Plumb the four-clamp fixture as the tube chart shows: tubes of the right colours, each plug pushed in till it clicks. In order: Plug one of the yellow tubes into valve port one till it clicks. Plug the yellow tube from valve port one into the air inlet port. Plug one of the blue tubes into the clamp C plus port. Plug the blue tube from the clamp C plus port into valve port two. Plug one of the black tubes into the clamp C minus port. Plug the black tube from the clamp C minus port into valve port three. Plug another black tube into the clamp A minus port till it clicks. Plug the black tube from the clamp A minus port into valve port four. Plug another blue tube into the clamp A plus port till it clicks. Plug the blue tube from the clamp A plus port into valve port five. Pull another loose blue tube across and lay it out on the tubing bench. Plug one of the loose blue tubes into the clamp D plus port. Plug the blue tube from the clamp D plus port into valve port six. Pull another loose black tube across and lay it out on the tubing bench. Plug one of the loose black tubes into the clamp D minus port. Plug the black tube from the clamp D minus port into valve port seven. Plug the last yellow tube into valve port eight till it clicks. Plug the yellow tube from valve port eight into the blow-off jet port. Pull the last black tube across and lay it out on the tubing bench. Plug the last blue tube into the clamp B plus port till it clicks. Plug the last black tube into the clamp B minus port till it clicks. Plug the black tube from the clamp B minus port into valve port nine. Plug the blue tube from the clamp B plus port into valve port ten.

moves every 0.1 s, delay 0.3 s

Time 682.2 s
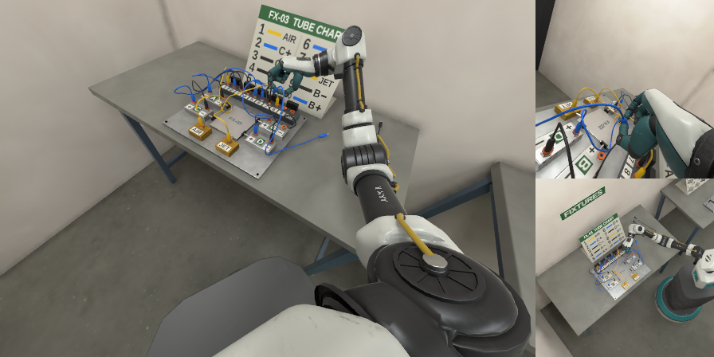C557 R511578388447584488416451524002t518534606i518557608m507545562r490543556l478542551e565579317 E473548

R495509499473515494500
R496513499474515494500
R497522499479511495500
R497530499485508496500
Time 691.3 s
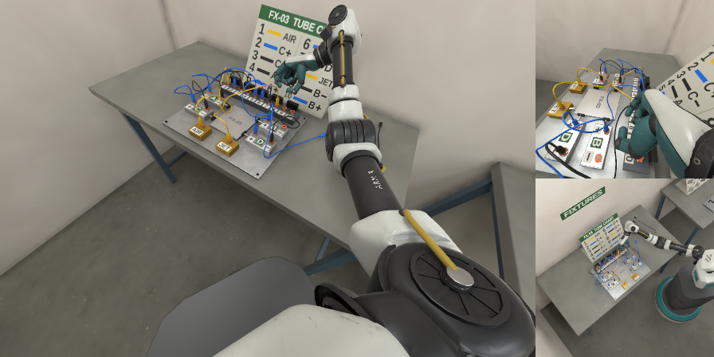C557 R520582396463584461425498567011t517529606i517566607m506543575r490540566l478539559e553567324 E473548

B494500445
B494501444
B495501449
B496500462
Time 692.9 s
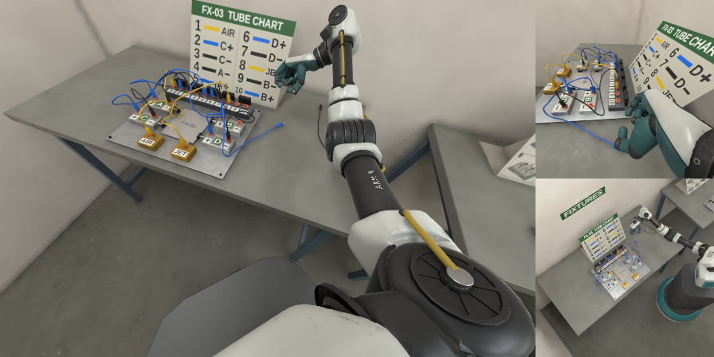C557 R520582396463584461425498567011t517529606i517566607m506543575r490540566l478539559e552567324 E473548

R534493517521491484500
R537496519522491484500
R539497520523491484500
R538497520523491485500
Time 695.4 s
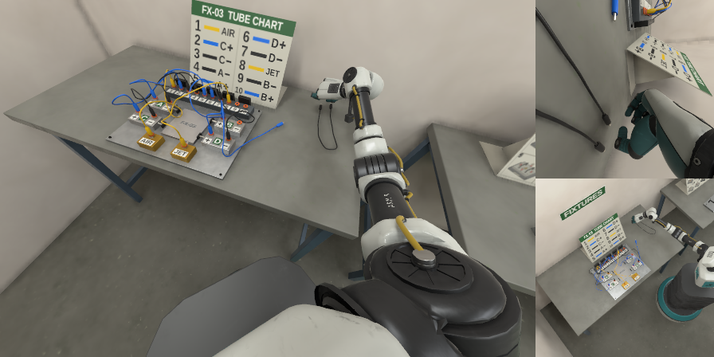C557 R569607427517571569403500525011t517529606i517566607m506543575r490540566l478539559e574582311 E473548

R499510498
R499507498
R500505498t500504500i500495500
R500503498
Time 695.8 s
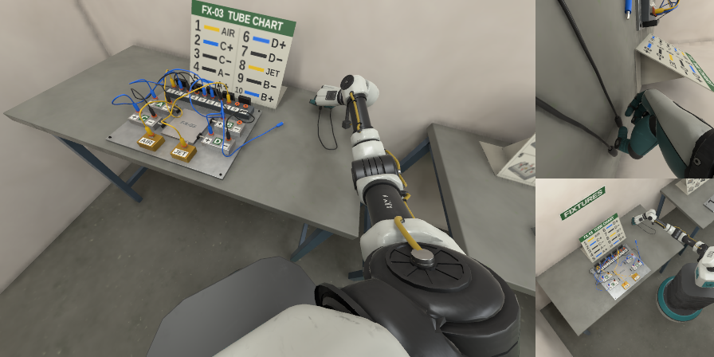C557 R569614426517571569403500524011t517529606i517566607m506543575r490540566l478539559e573584311 E473548

R500501498t500504500
R500501498i500495500
hold
Rt500502500
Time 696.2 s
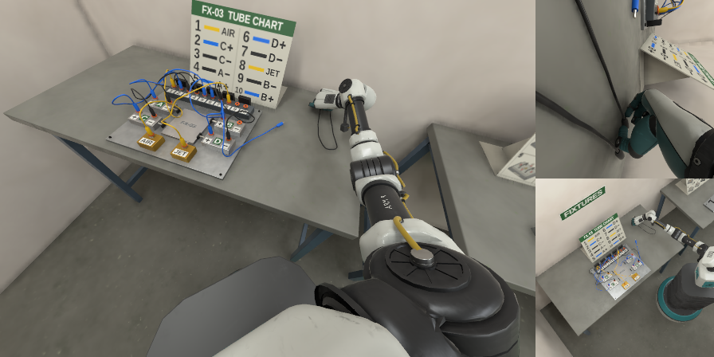C557 R569617427517571569403500524007t517531606i518563608m506543575r490540566l478539559e572584311 E473548

Rt500502500i500495500
R501498498t500503500
R501495498t500498500i500499500
R501490498t501504497i501495497m500500498r500500498l501500499
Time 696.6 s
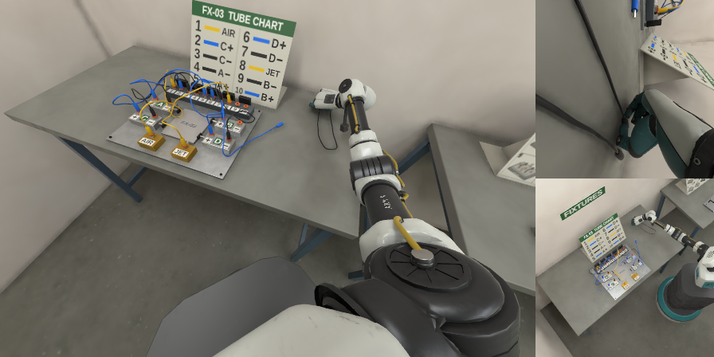C557 R569617427517571569403500524003t517534606i518560608m506543574r490540566l478539559e572584311 E473548

R500485498t502510494i502490493m501500497r500500497l501500497
R499481498t501508496i501492496
R499482498t500507497i501494497m500500497r500500497l501501497
R499487498m500500497r500500497l501501497
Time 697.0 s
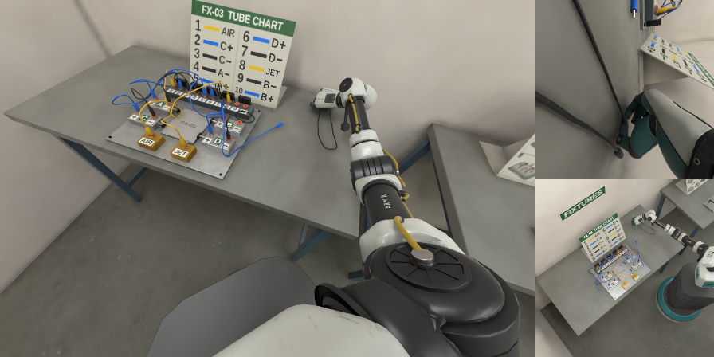C557 R569616427517571568403500524002t517534606i518559608m506543574r490540566l478539559e572584311 E473548

R499494498500499500500m500500497
Rt501506497m500500497r500500497l500500498
hold
Rm500500497r500501497l500500498
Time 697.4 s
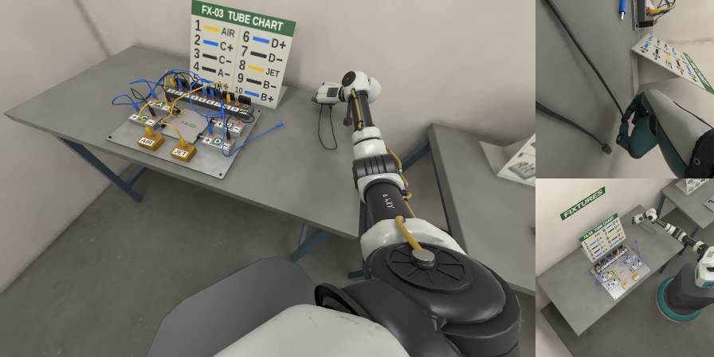C557 R569610427517571569403500524001t517535606i518558607m506543570r490540562l479540555e573583311 E473548

R499491497
R497479497m500500497r500501498l500501498
R493463495
R488449492m500501498r500501498l500501499
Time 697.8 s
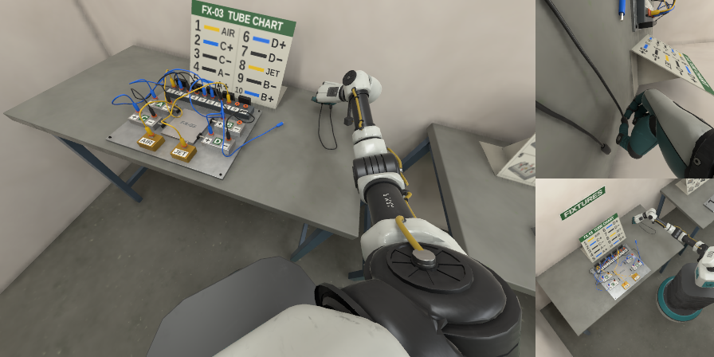C557 R569610427516571569403500523001t518535606i518558607m506543567r490540559l479540553e573582312 E473548

R482440489500501500500
R475437487500502500500
R465445482500504500500m500501499r499501499l500501500
R454457477500505500500t500508496i501492496
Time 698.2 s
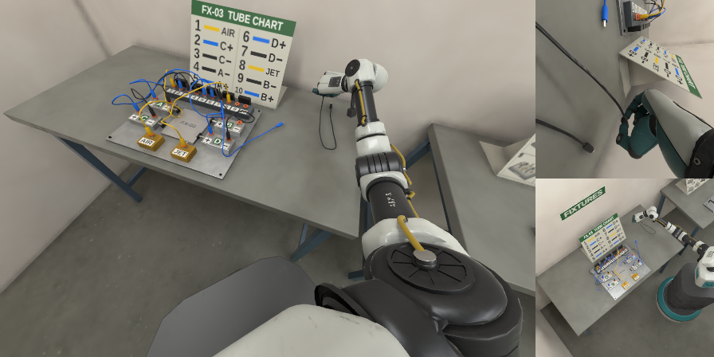C557 R565594425516571569403500523001t518535606i518558607m507544564r490541557l478541551e575580312 E473548

R446473472500506500500t500507496i501493496
R442486470500506500500t501509496i502491496r500501500
R439494469500506500500t501510495i502490495
R438497469500506500500t501512494i502489494
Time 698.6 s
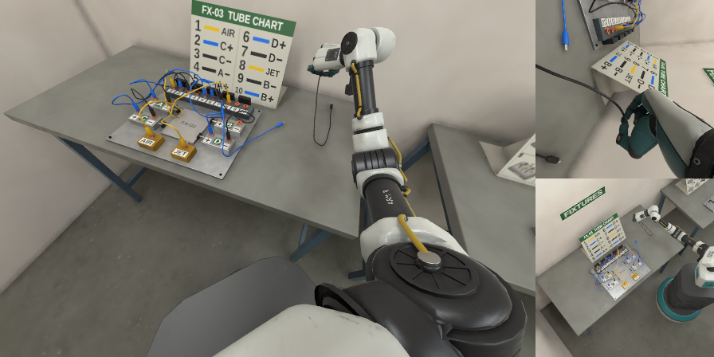C557 R550574417520570568404500529002t518535606i518558607m507545563r490542556l478542551e567583314 E473548

R438499468500507500500t501514492i502487492
R438499468500507500500t501515491i503486491
R442498471494506502500
R450498475484506507500t502515492i499485491
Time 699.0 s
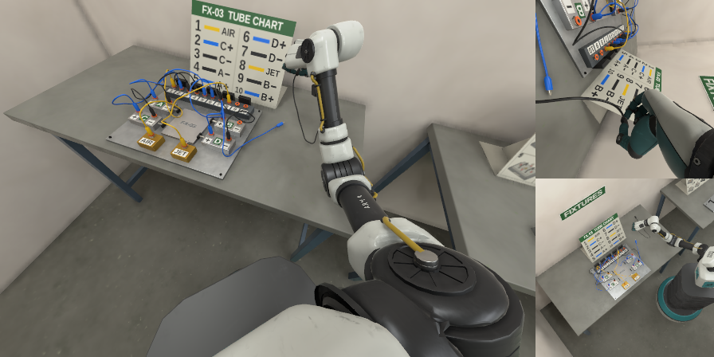C557 R526572405526570566407500537002t518535606i518558608m507545563r490543556l478542551e545593312 E473548

R461499481476505511500
R470501485472504514500t503512494i501488493
R476501488471503515500t503513493i501487492
R480502489472503515500t503515492i502486491
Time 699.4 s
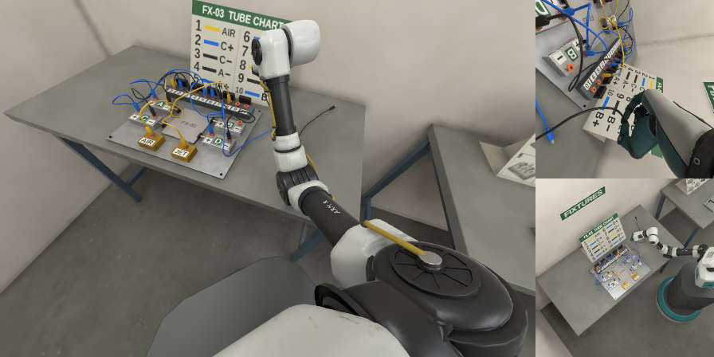C557 R506573395528577557410500544001t516535606i519558608m507545563r490543556l478542551e524593310 E473548

R482503490472502516500t503516490i503485490
R484505492472502516500
R487506493473502516500
R488507494473503517500
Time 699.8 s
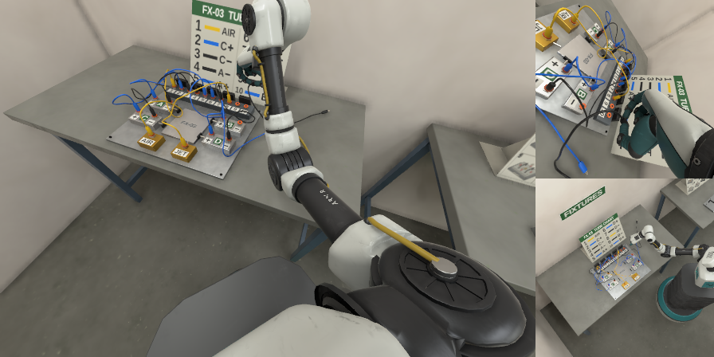C557 R494575389512597521413500549001t517535606i521558609m507545563r490543556l478542551e521583316 E473548

R490508494473503517500
R491509495473502517500
R491512495473502517500
R492514495473502518500
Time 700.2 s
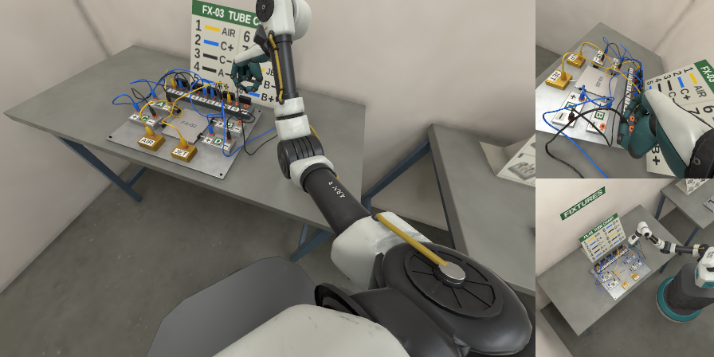C557 R487578384487596477415500552001t517535606i519558608m507545563r490543556l478542551e528577321 E473548

R494520496478502515500
R495529496486502510500
R496532497493501505500t503515492i502487492
R498530497t503513493i502488493
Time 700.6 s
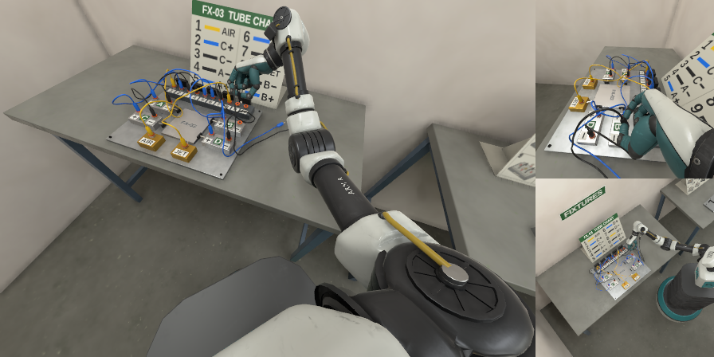C557 R483583381467578447416501554001t517535606i519558608m507545563r490543556l478542551e533575322 E473548

R499520498t503511494i502490494
R500512498t501510494
R500504498t500508496i497492495
hold
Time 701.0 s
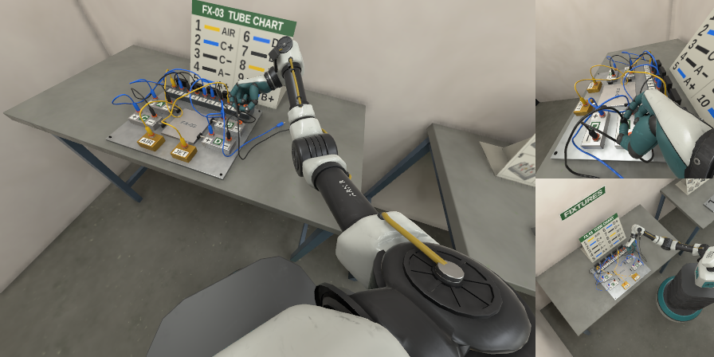C557 R481594380459566437416500555001t518535607i519558608m507545563r490543556l478542551e534578321 E473548

hold
hold
hold
hold
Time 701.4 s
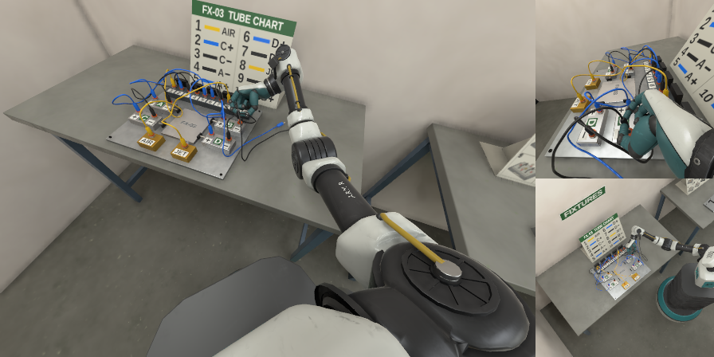C557 R481598380459567438416500555002t517535607i518558608m507545563r490543556l478542551e534579320 E473548

R501498500497500502500
R502499501494500505500
R502501501495500504500
R500502499
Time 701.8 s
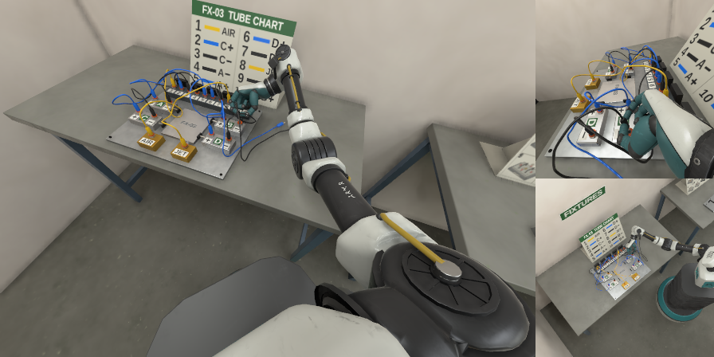C557 R481598380459567437416500555002t517535607i518558608m507545563r490543556l478542551e534579321 E473548

R499501498
hold
hold
hold
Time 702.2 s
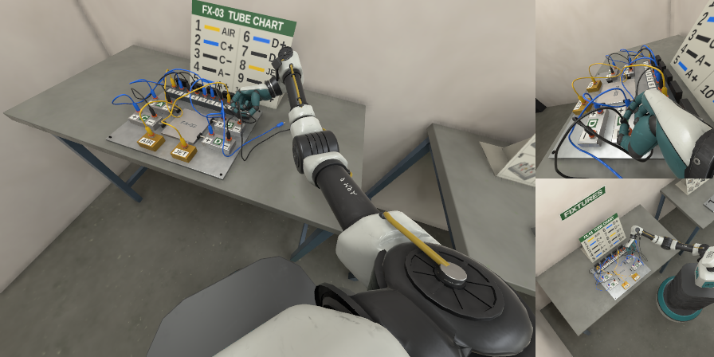C557 R482599381457561434416499555002t517535607i518558608m507545563r490543556l478542551e534576322 E473548

R500498498499500500500
R500498498497501499500
R500499497t501508496i501493496
R500501497
R500502498
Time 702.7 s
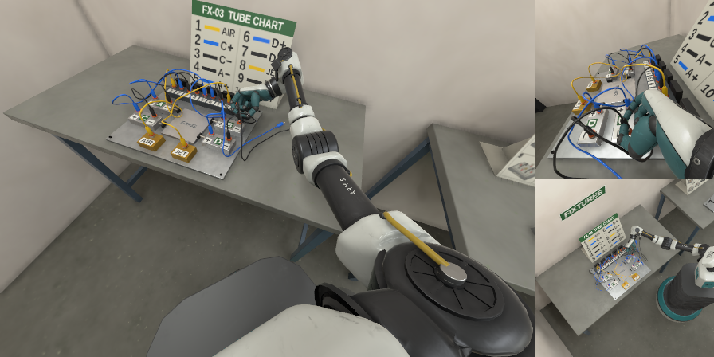C557 R482599381457560433416500555002t517535607i518558608m507545563r490543556l478542551e534575322 E473548

hold
R499499498
R500499497
R501500497
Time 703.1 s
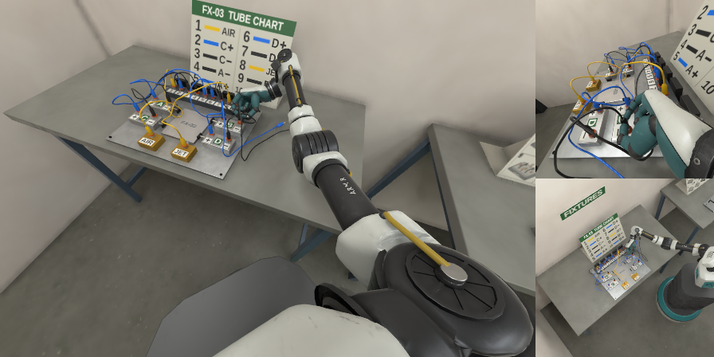C557 R482600381456560432417502555002t517535607i518558608m507545563r490543556l478542551e534575322 E473548

R500500498
hold
R499501498t502509495i502491495
R500502497t501511495i502490495
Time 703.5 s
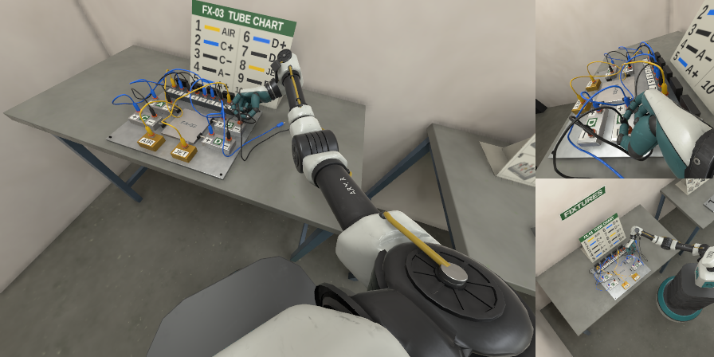C557 R482601381456560433417502555002t517535607i518558608m507545563r490543556l478542551e534575322 E473548

R500502497t501512494i502489494
R500502497t501513493i502488493
Rt501515492i503487492
hold
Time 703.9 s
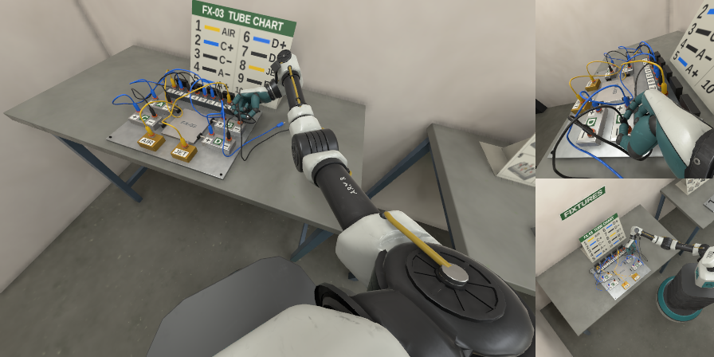C557 R482601382456560433417501555002t518534607i519558608m507545563r490543556l478542551e534575322 E473548

hold
hold
R500501498t502520488i504481488
R500503498t503523485i505479485
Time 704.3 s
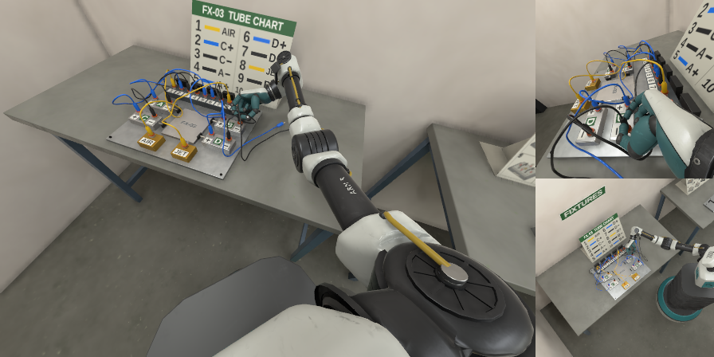C557 R482602381456560433417502555002t518535607i518558608m507545563r490543556l478542551e534575322 E473548

R500505498
R500508498
R500509498
R500510497
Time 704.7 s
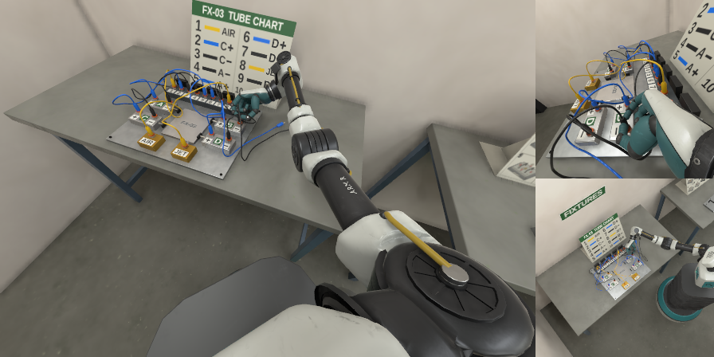C557 R482602382456560433417501555002t519535607i519558608m507545563r490543556l478542551e533574323 E473548

R500510497
R501509497
hold
hold
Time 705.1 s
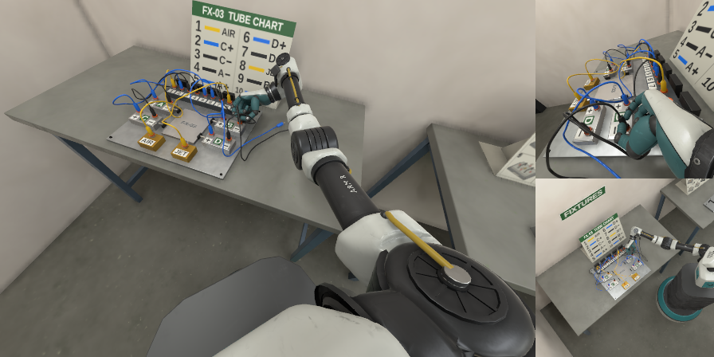C557 R482604382456560433417501555002t522534607i519557607m507545563r490543556l478542551e533573323 E473548

hold
R500502498t500522486i504482489m500500501
R500498498499500500500t498513492i502491495m500499505r500498504l500499501
R500497498t496502498i500502499m500498508r500496506l500498505
R500497498501501500500t496498500i499506501m500500506r500498505l501498508
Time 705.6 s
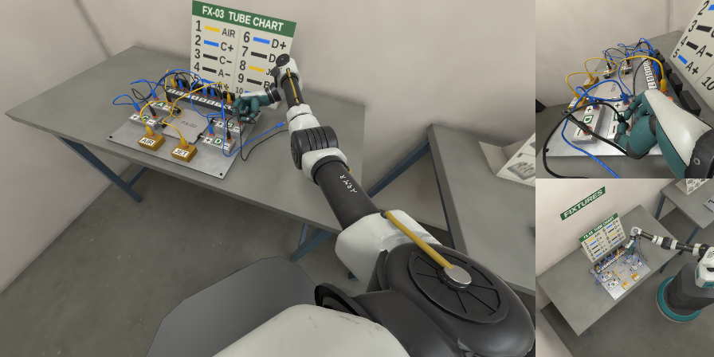C557 R482605382456560433417501555002t522534607i519557607m507545563r490543556l478542551e533573323 E473548

R499494497505501497500t496497500i499506501m500500506r500500503l500498508
R499491496510500494500t498497500i499505501m500500505r500500502l500499506
R499487495512499492500i500501500r500500502
R499487496513500492500r500500502l500500501
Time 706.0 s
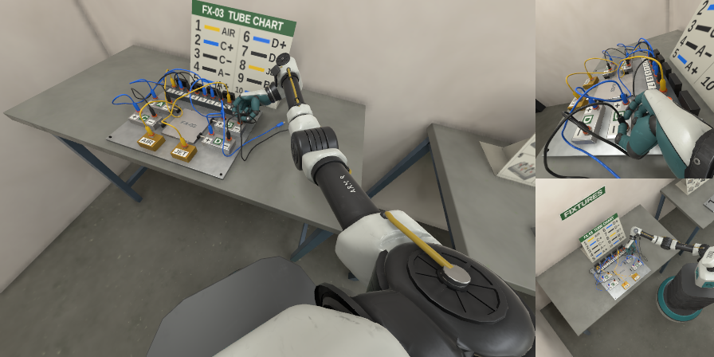C557 R482604382456561434417501556003t518533607i518560607m507544570r490540562l479540557e534576321 E473548

R499488496513500492500t501500500r500500502l500500499
R499490497513500492500r500500502
R498490497513500492500
R498490497512500492500
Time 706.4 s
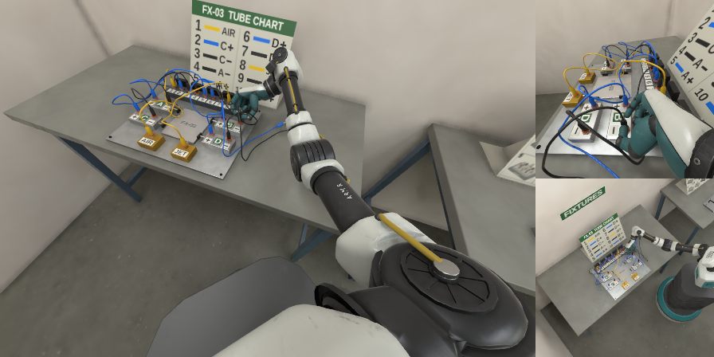C557 R482601382464576446417500556007t517531607i518562608m507543574r490540564l478539561e533583318 E473548

R499492497508499495500
R500496498
hold
hold
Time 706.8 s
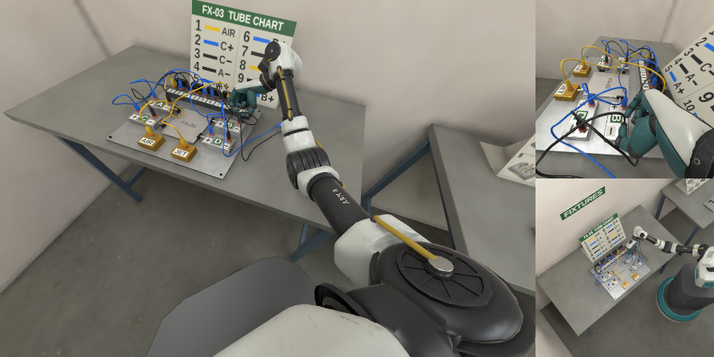C557 R482598382473588460417500556006t518531607i518562608m507543574r490540566l478539560e531586316 E473548

hold
R499499498t499505500i500495500
R499500499
R499500499t500504500i501495500
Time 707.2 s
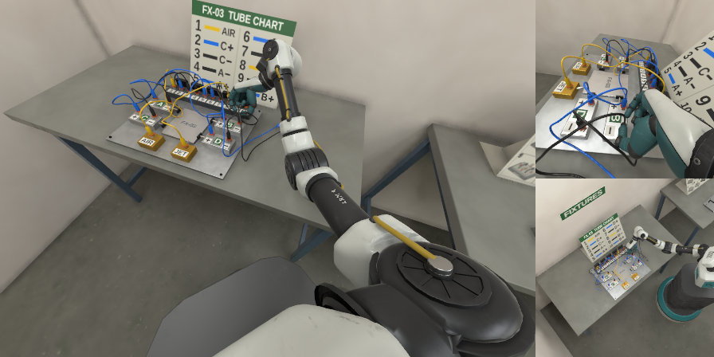C557 R482598382474588461417500555006t518531607i518562608m507543574r490540566l478539560e531586316 E473548

Rt500502500i500495500
Ri500495500
Rt500497500i500495500
R500499498i501495499
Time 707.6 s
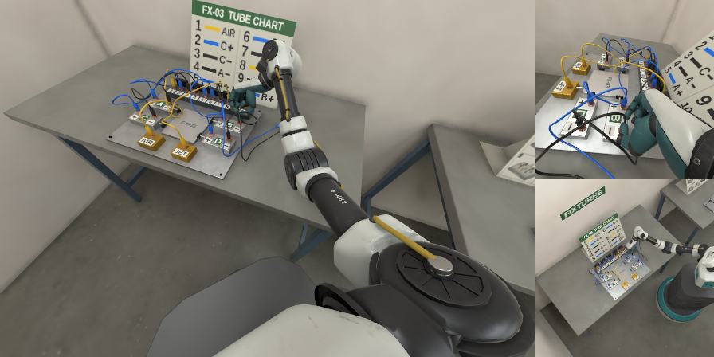C557 R482598382474588461417500555000t517536607i519557608m507543574r490540566l478539560e531586316 E473548

Ri501495499
R500500498i501495499
R500500499t501505498i501497498
R500502499t501515493i502489492m500500497r500500498l501501498
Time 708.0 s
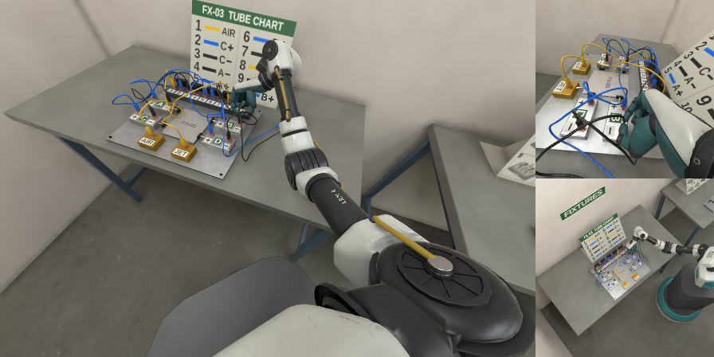C557 R482598382474588461417500555000t517533607i519551608m507543574r490540566l478539560e531586316 E473548

R499503499t503522487i504483486r500500497
R499505498t503523485i504481484m500500497l501501497
R499506498i504481485m500500497r500500497
R500508499m500500497r500500497l500500498
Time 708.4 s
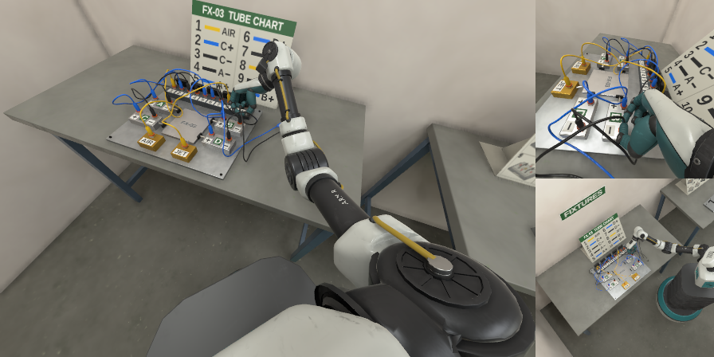C557 R482599382474588461417499555000t518536606i520549606m507543572r490540564l479539558e531586316 E473548

R500509499m500500497l500500498
R500509499m500500497r500500497l500500498
R500510498m500500497l500501498
Rm500500497r500501497l500501498
